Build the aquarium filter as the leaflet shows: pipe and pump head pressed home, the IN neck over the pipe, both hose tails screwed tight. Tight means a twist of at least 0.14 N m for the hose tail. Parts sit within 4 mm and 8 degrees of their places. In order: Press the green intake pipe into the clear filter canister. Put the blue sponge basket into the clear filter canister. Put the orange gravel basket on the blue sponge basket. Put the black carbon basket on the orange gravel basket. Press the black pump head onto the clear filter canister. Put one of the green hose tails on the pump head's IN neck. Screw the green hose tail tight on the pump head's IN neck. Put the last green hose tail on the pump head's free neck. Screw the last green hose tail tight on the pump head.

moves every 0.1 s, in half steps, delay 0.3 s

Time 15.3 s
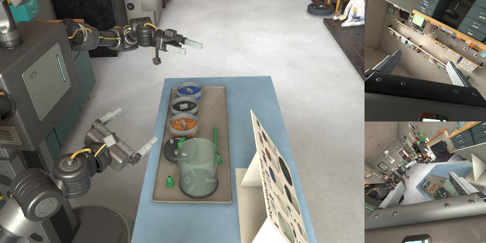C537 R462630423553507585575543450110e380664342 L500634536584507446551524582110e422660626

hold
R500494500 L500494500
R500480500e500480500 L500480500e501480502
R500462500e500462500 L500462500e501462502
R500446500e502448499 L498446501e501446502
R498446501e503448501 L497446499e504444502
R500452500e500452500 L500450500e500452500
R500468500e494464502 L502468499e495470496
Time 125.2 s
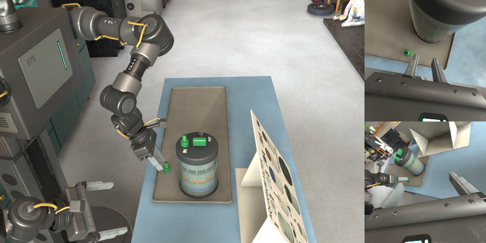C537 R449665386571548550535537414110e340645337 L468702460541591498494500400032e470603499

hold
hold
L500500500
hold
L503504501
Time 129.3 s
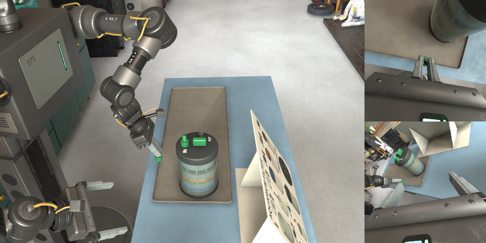C537 R449665386571548550535537414110e341645337 L465702472540591498494500400011e473599504

L512448499475450503500e501448516
L518426498466428504500e495418518
L522408497459412504500e495408528
L521404495457406505500e487400531
L522402497456402506500e482400534
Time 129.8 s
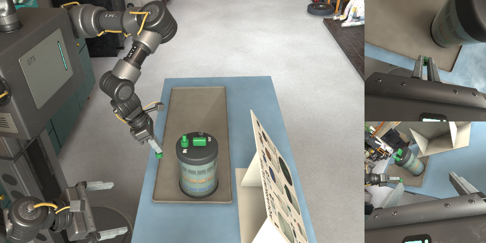C537 R449665386571548550535537414110e340645337 L467693472541591496522486403011e473591506

L525402497456402506500e481406540
L524404496455402505500e490428546
L524412496455402505500e493446546
L524424496456402506500e491454540
L527438496456402506500e482448530
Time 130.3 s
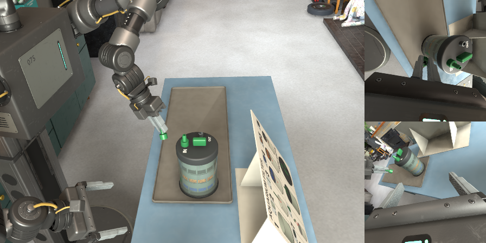C537 R449665386572548550535537414110e340645337 L473670471540592495582462457011e470569515

L524458496456402506500e486462519
L524472496456402506500
L524486496456404506500
L527492496456404506500
L524498496456402506500
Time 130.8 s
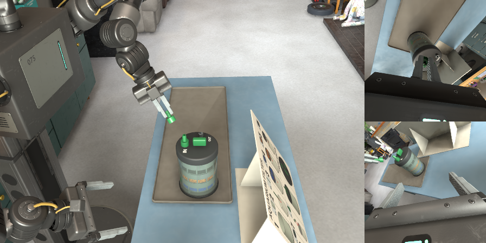C537 R449665386571548550535537414110e340645337 L478658470540592494587464535011e467560521

L524498496457402508500
L521500495457402508500e511514512
L524500496455402509500e501502509
L524500496455402509500e496492505
L524496496455402509500
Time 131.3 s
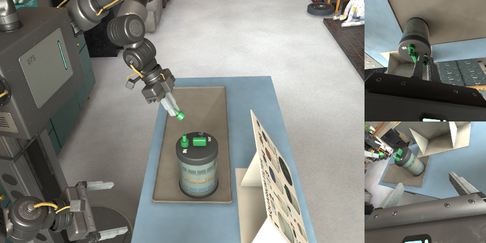C537 R449665386571548550535537414110e340645337 L484656469540592493534493594011e470563524

L522498497457402508500
L522498497457404508500
L524500496455402509500
L524498496456402511500e512518511
L524500496456402511500e503504505
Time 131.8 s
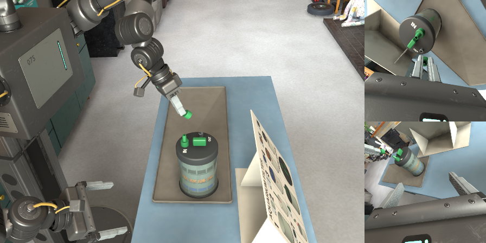C537 R449665386571548550535537414110e340645337 L489656468539592492456527585011e471564527

L524498496456402511500e499498503
L524498496456402511500e502504506
L524498496455402512500e510516510
L524498496455402512500e512520511
L524500496456402511500e513524508
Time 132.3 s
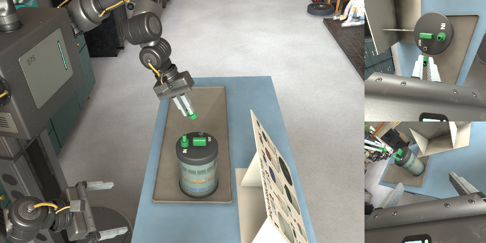C537 R449665386572548550535537414110e340645337 L495656467539591490408540506011e473568529

L522500497457404512500e512524506
L522504497457404512500e512528506
L521512495459410511500e513530508
L519524496464420511500e515542504
L513538498476444507500e525576505
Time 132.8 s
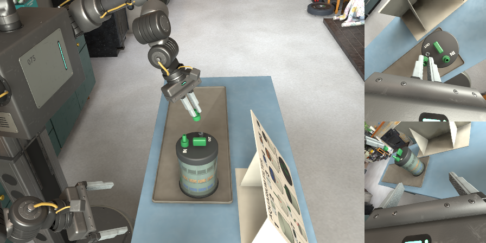C537 R449665386571548550535537414110e340645337 L501656466539591489434519428011e476573531

L507550500486468505500e529606504
L503544501494486502500e522590504
L503530501
L500510500
hold
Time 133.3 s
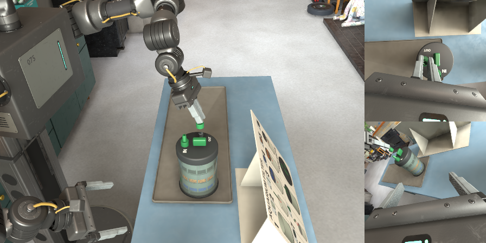C537 R449665386571548550535537414110e340645337 L504664465538592488469500405011e481590532

hold
hold
hold
L501502502
L501504502
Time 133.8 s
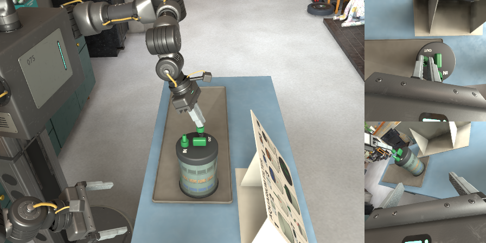C537 R449665386572548550535537414110e340645337 L503666465539591488469500405011e482592532

L501508502e499494498
L503512501e498490497
L502516499
L500518500
L500516500
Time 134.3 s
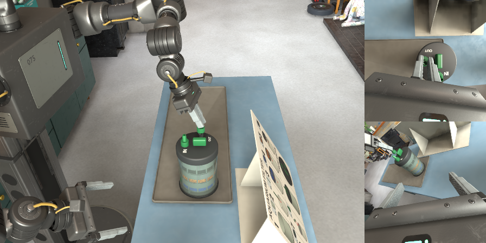C537 R449665386571548550535537414110e340645337 L504667465539591488469500405011e481591532

L501512502
hold
hold
hold
L503504501501500502514
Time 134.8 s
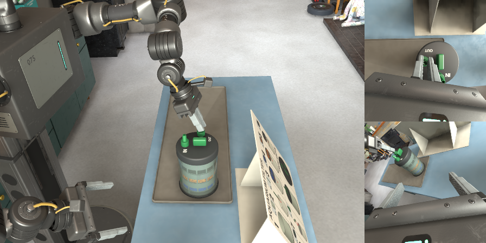C537 R449665386572548550535537414110e340645337 L504670465539591488469500405011e482593532

L503504501501500502509
hold
L500500500500500500500
hold
L496498501501498504500
L497502502504496512500e496486491
